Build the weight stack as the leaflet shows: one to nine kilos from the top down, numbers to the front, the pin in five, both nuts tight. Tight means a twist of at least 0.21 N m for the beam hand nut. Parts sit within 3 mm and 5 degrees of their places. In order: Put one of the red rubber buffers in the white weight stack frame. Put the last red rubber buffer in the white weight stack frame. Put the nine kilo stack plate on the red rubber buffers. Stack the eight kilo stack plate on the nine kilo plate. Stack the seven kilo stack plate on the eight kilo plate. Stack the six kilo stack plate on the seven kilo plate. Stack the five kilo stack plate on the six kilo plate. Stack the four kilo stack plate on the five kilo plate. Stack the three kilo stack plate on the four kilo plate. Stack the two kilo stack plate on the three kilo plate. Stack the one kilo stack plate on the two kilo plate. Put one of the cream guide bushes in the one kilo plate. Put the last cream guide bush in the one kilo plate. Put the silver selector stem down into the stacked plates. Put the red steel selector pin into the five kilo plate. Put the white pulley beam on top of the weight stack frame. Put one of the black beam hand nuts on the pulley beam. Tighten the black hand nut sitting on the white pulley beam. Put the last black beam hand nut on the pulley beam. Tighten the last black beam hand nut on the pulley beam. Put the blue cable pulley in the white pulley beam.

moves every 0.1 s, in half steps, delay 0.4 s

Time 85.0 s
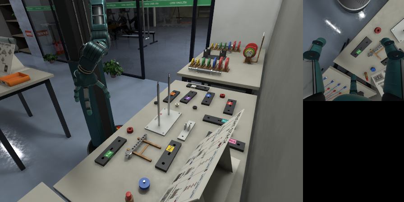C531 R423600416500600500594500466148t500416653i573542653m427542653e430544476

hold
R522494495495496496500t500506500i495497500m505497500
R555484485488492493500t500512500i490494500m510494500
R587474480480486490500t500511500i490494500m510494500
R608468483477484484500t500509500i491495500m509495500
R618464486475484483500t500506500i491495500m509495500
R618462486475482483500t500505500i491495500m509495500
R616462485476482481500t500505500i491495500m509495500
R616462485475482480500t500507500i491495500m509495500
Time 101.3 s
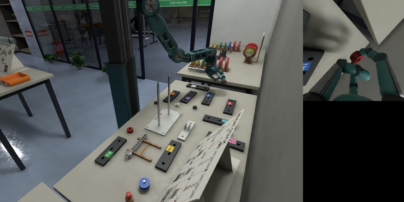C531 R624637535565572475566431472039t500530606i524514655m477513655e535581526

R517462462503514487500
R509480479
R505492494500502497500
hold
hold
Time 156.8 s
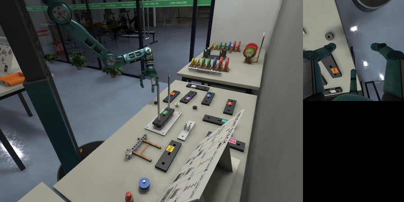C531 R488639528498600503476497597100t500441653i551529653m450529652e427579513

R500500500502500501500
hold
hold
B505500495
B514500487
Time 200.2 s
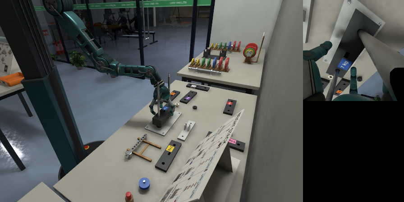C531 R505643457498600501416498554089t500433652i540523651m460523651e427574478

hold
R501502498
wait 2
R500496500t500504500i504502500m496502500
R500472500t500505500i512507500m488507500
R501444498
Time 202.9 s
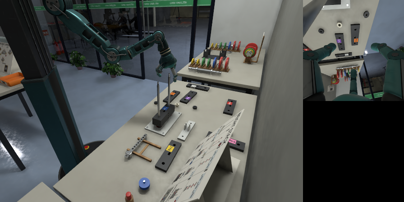C531 R520603497515587547459463583100t500441653i551529652m450529652e441565486

R451542566518552529500
R448542569514552531500
R446542572511554531500
R445542574508554532500
R443542572505554532500
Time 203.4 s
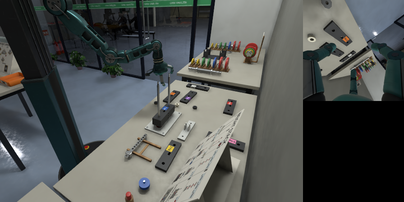C531 R512615517525579557512439579100t500441653i551529652m450529652e435569492

R442542571502554532500
R437540570498554532500
R434536568495554532500
R432530564492554532500
R430526560490554533500
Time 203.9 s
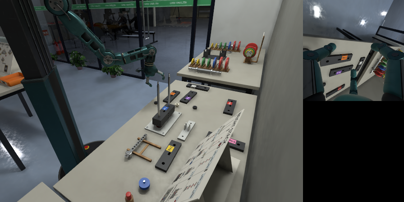C531 R497627536529582550564445553100t500441653i551529652m450529652e428573499

R425522553484552533500
R421520542481550534500
R419518528480544532500
R422518515477538530500
R436514503479528524500
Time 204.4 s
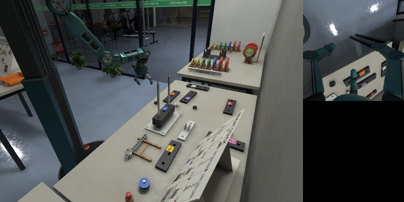C531 R478637554524592530595471513100t500441653i551529652m450529652e423574508

R454508497484518518500
R474506495490510510500
hold
hold
hold
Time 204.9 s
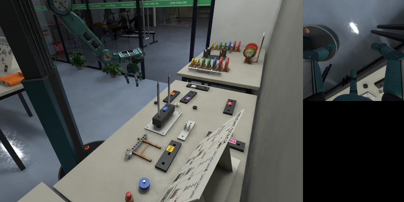C531 R457642560504600504597497478100t500441653i551529652m450529652e420573514

hold
hold
B505500497
B515500490
B526500483
B536499476
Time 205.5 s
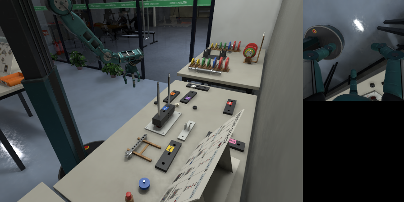C531 R453643560500600500596500474100t500441653i551529652m450529652e419573515

B545499470
R506502499 B553498466
B559498463
B563498461
R501500498 B565498459
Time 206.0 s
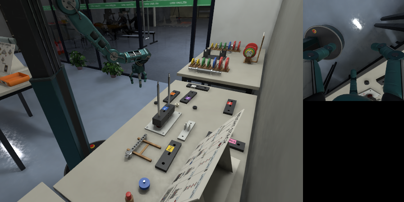C531 R470643556501600500595499468100t500441653i551529652m450529652e431573514

B566497457
B566497458
B563498462
B559498465
B552498467
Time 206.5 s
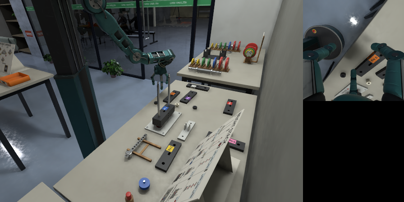C531 R513643544500600500589500455100t500441653i551529652m450529652e467573508

B545498472
B536499478
B526499485
R496498502 B515499491
hold
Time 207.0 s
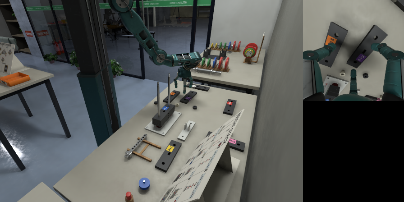C531 R553643525500600500582500442100t500441653i551529652m450529652e502573496

hold
hold
hold
hold
R499528504t500501500i499499500m501499500 B500500500
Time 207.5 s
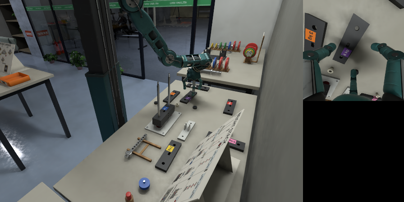C531 R564643519500600500579500439100t500441653i551529652m450529652e515573490

R495552509502498501500t500505500i495497500m505497500
R493558509
R496550505i495497500m505497500
R499540502t500503500i496498500
R500530500t500502500i497498500m503498500
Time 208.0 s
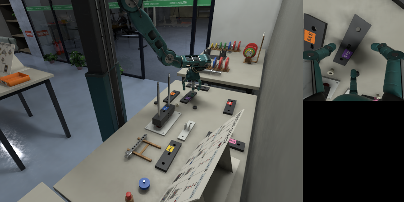C531 R563647520500600500579500439099t500442653i550529652m450529652e515573491

R500516500t500510499i487493499m513493499
Rt500501500i498499500m502499500
Rt500500501i502501500m499501500
R498502499t500497500m494503501
Rt500503500i498499501m502499501
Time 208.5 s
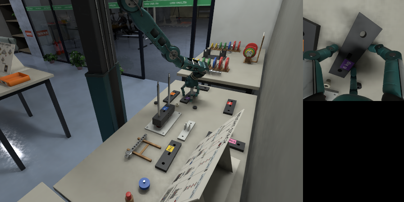C531 R562658521500600500580500440085t500448653i543525652m456525652e521568493

Rt500505500
Rt500505500m504498501
Rt500501500i496497500m504498500
Rt500500499i495497500m504497500
Rm505497500
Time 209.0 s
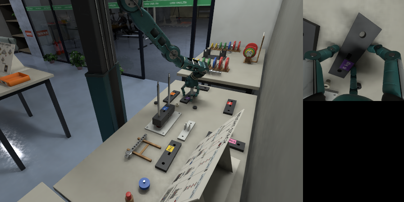C531 R562658521500600500580500440079t500451653i541524652m459523652e521568493

Ri496497500
Ri495497500m504497500
Rm505497500
Rt500500501i500500499
Ri501500500m505497500
hold
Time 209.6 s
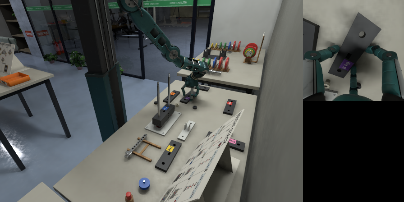C531 R562658521500600500580500440072t500451652i536521653m463521653e521568493

hold
Rm505497500
hold
Rt500512497i486492496m515491495
Rt500525493i471483488m529483487
Rt500535489i462478480m538478478
Ri469482484m533481482
Rt500536490i477486488m525485486
Ri482488490m520487489
Ri483487490m519486489
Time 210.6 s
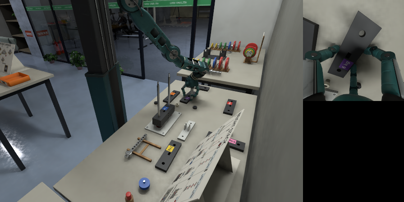C531 R562658520500600500580500440061t500452652i529517651m471517651e521568493

Ri483486490m519485489
R497498500i484485490m518484489
R499486502i484485490m518483489
R499468502i485484490m517482489
R502444501t500538489i485483490m517481488
R500426500i486482490m516481488
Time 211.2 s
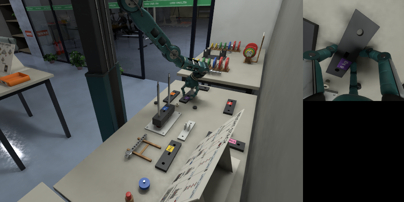C531 R562658520500600500580500440051t500448652i522512649m479512649e522568493

R498432499i486482490m516481488
R500448500i487482490m515480488
R500472500i487482490m514480488
R502486501i488481491m514480489
Ri489481491m513479489
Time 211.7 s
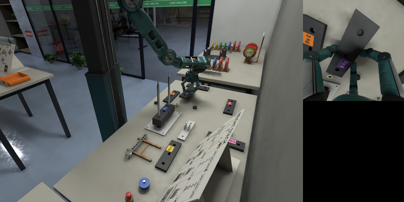C531 R562647521500600500580500440051t500448652i522512649m479512649e515573491

Ri489481491m513479489
Ri490481491m512479489
Ri491480491m512478489 B494500504
Ri491480492m511478490 B484500510
Ri492480492m510478490 B473500517
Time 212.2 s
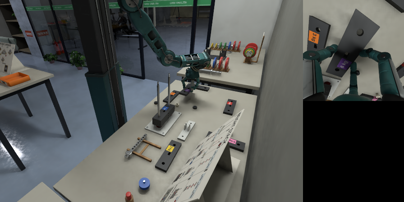C531 R562643521500600500580500440051t500448652i522512649m479512649e514574491

Ri493480492m510478490 B463499523
R490492503i493479492m509477490 B454499529
Ri494479493m509477490 B447499532
Ri494478493m509477491 B441498537
Ri494478493m509477491 B436498541
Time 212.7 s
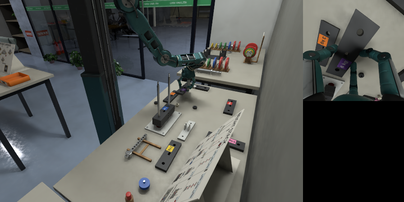C531 R553643526499600500582500443051t500448652i522512649m479512649e508573494

Ri494478493m509477491 B434498541
Ri494478493m509477491 B434498541
Ri494478493m509477491 B436497542
Ri494478493m509477491 B439498539
Ri494478493m509477491 B444498534
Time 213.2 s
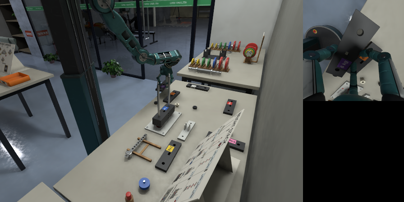C531 R515643544500600500589500455051t500448652i522513649m479512649e476573506

Ri494478493m509477491 B452498530
Ri494478493m509477491 B461499525
Ri494478493m509477491 B470499517
Ri494478493m509477491 B481499511
Ri494478493m509477491 B492500505
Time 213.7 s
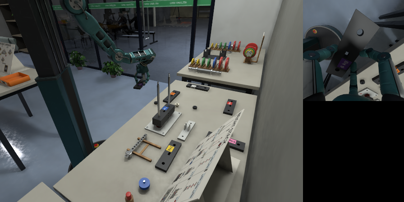C531 R471643557500600500595500469051t500448652i522513649m479512649e438574513

Ri494478493m509477491
R506496499i495478493m509477491
Ri495478493m509477491
Ri495478493m509477491
Ri495479493m509478491
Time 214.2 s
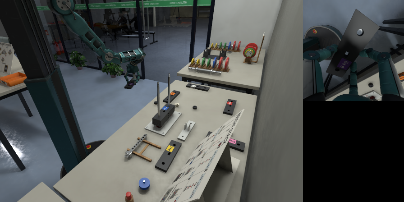C531 R456643560500600500596500473051t500448652i522513649m479512649e422574515

Ri495479493m509478491
Ri495479493m509478491
R501494498i495479493m509478491
Ri495479493m509478491
R501492498502498501500i495479493m508478491
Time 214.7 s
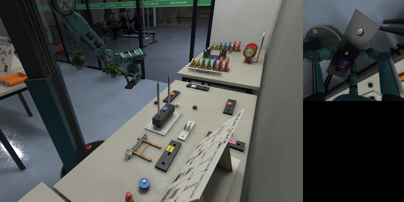C531 R457643560500600500596500473051t500448652i522513649m479512649e423573515

R528488499508486493500i495479493m508478491
R562484498513472487500i495479493m509478491
R572490480508460493500t500538488i495479493m509478491
R563502455492454504500i495479493m509478491
R551502438485448509500i495479493m509478491
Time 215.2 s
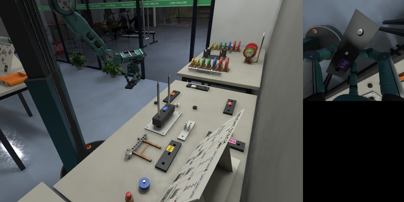C531 R458643560501600501597500475051t500448652i522513649m479512649e423573515

R540490430485442509500i495479493m509478491
R534482428489438507500i495479493m509478491
R538480436495436503500i495479493m509478491
R546478442500434500500i495479493m509478491
R552478447504434498500i495479493m509478491
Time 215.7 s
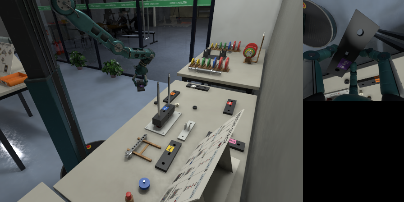C531 R475643550501600500599499517051t500448652i522513649m479512649e438562520

R552474450502436497500i495479493m509478491
R550468446502436497500i495479493m509478491
R544458441501434498500i495479493m509478491
R539450434500434497500i495479493m509478491
R532438426497434498500i495479493m509478491
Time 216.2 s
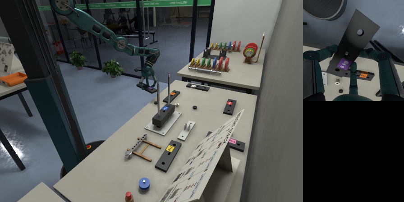C531 R487639534501600501571499571051t500448652i522513649m479512649e445556518

R521428418496434499500i495479493m509478491
R512416413494436501500i495479493m509478491
R504408411494438501500i495479493m509478491
R498402412497438500500i495479493m509478491
R494400414498440499500i495479493m509478491
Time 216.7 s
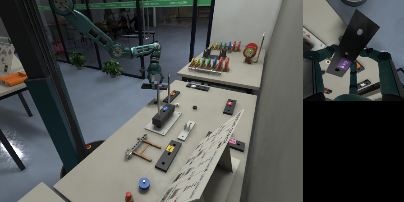C531 R498627516501600503516497599051t500448652i522513649m479512649e440565508

R493398415498444496500i495479493m509478491
R491398417500446497500i495479493m509478491
R490398416500448497500i496479493m509478491
R488400415500450497500i496479493m509478491
R484412416500452500500i496479494m509478491
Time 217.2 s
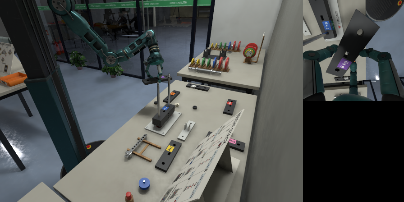C531 R499603492500600502459498591051t500448652i522513649m479512649e433573497

R482430422499454502500i496479494m508478491
R483464441499466502500i496479494m509478491
R489506471499484502500i496479494m508478491
R495522493499494502500i496479494m508478491
R498512503i496479494m508478491
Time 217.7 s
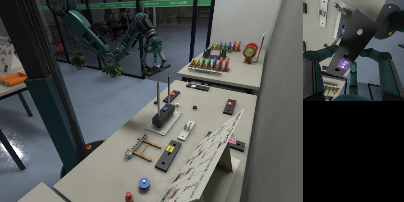C531 R496579469499600503422497562051t500448652i522513649m479512649e437570484

R499496502498500496500i496479494m509478491
Ri496479494m509478491
Ri496479494m509478491
R509494492i496479494m509478491
R532494482500502497500i496479494m509478491
